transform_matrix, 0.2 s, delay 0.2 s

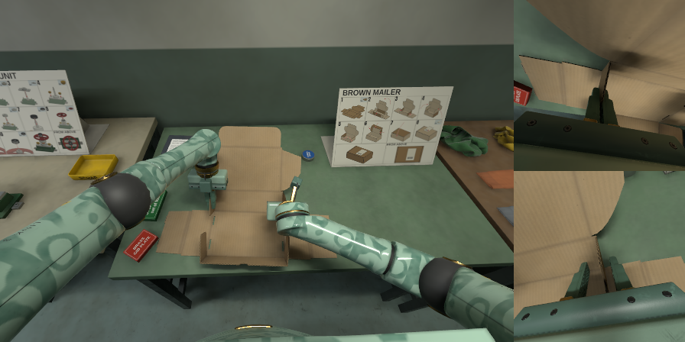R 477 -104 63, 64 -4 -77, -7 -100 0, 36. L 493 127 62, -35 2 -94, -8 -100 0, 2. Base. Camera 113 -3 672, 64 -3 -76, -4 -100 0
right matrix: 0.766 -0.069 0.639 0.477 -0.056 -0.998 -0.042 -0.104 0.640 -0.004 -0.768 0.063; gripper: 0.036
left matrix: 0.934 -0.078 -0.347 0.493 -0.075 -0.997 0.024 0.127 -0.348 0.004 -0.937 0.062; gripper: 0.002
base: 0.000 0.000 0.000

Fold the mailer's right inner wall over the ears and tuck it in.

right matrix: 0.763 -0.068 0.642 0.460 -0.056 -0.998 -0.039 -0.104 0.643 -0.006 -0.765 0.090
left matrix: 0.936 -0.076 -0.344 0.493 -0.073 -0.997 0.023 0.127 -0.345 0.003 -0.939 0.061; gripper: 0.000
